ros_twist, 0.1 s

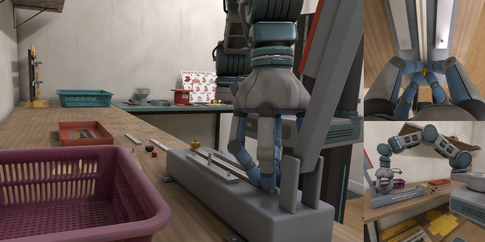R 520 372 84, 4 11 -99, -56 83 7, 12, tips 0 -16 157, 16 0 157, 0 14 157, -15 0 157. Camera 871 663 230, -54 -83 -15, -84 54 3

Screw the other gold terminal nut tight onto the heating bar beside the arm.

twist: {linear: {x: 0.007, y: 0.001, z: 0.000}, angular: {x: 0.04, y: -0.07, z: -0.26}}
gripper: {position: 0.000}
thumb: {thumb_x: 0.000, thumb_y: 0.000, thumb_z: 0.000}
index: {index_x: 0.000, index_y: 0.000, index_z: 0.000}
middle: {middle_x: 0.000, middle_y: 0.000, middle_z: 0.000}
ring: {ring_x: 0.000, ring_y: 0.000, ring_z: 0.000}
